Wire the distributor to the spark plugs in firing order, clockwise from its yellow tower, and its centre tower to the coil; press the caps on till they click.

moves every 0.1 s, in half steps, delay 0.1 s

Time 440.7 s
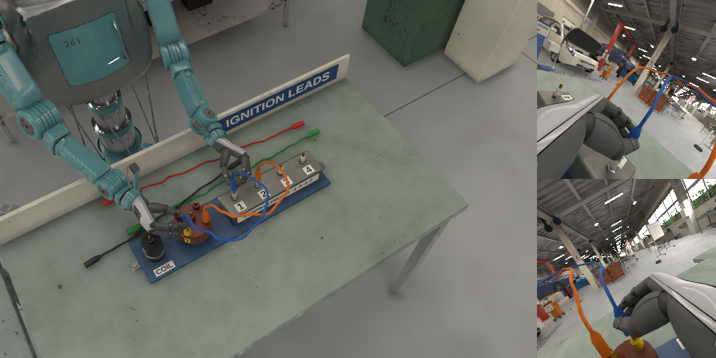C557 R445803413596528501504490401011t516533625i521559626m504558625e343777480 L479806447497528404400506505011t515467624i522442625m504442625e428790561

Rt504518494i498484494
hold
Rt504519494
Rt504517495i500485495m500497499
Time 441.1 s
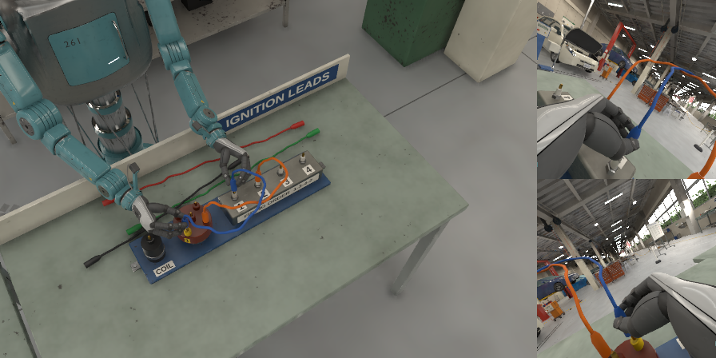C557 R445803413596528501504491401012t515533625i520559627m504559625e343777480 L479806447497528404400506505011t515467624i522442625m504442625e428790561

Rt503513496i501487495m500498499
Rt503514496
Rt503517495i499485494m500498499
Rt503520494i498484494m500497499
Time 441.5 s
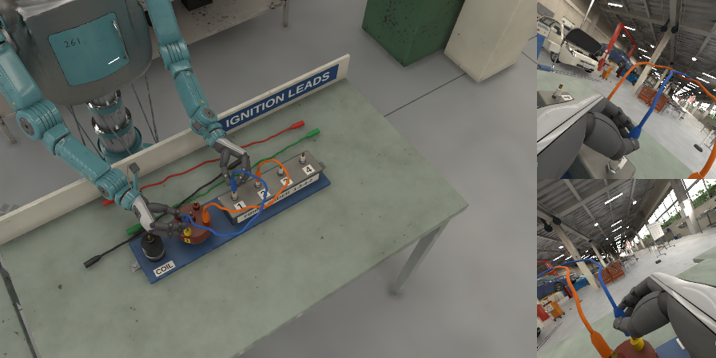C557 R445803413596528501504491401011t515532625i522559626m504558625e343777480 L479806447497528404400506505011t515467624i522442625m504442625e428790561

Rt503521492i499483493
hold
Rt504520493
Rt504520493
